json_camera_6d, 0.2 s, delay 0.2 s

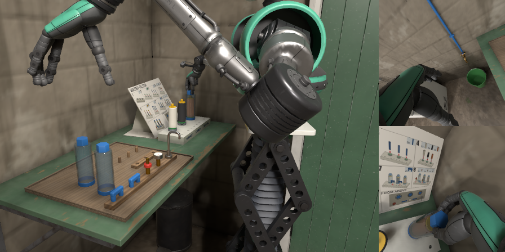R 8 -207 1747, -2 95 30, -38 -29 88, 32, tips 15 25 125, 24 72 126, 6 71 125, -10 41 60, -21 41 54. L -204 -87 534, -1 95 30, 100 3 -7, 96, tips 15 12 123, 21 -106 124, 4 -106 125, -13 -107 122, -28 -104 102. Base. Camera 542, 1 -95 -30
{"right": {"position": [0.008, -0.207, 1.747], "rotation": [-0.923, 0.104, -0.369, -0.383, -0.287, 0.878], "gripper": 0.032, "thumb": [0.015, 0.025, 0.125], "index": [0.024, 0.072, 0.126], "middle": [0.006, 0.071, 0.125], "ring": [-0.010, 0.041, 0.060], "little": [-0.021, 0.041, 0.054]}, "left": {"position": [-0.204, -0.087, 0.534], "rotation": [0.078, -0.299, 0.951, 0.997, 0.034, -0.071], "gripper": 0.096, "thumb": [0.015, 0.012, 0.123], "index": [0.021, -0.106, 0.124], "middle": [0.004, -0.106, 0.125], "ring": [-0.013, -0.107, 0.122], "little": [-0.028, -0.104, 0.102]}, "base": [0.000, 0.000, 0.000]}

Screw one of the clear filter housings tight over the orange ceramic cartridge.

{"right": {"position": [0.007, -0.208, 1.748], "rotation": [-0.972, 0.059, -0.228, -0.235, -0.299, 0.925], "gripper": 0.018, "thumb": [0.015, 0.025, 0.124], "index": [0.024, 0.072, 0.125], "middle": [0.007, 0.070, 0.125], "ring": [-0.010, 0.041, 0.060], "little": [-0.021, 0.041, 0.054]}, "left": {"position": [-0.205, -0.087, 0.534], "rotation": [0.078, -0.299, 0.951, 0.997, 0.034, -0.071], "gripper": 0.096, "thumb": [0.015, 0.012, 0.123], "index": [0.021, -0.106, 0.124], "middle": [0.004, -0.106, 0.125], "ring": [-0.013, -0.107, 0.122], "little": [-0.028, -0.104, 0.102]}, "base": [0.000, 0.000, 0.000]}
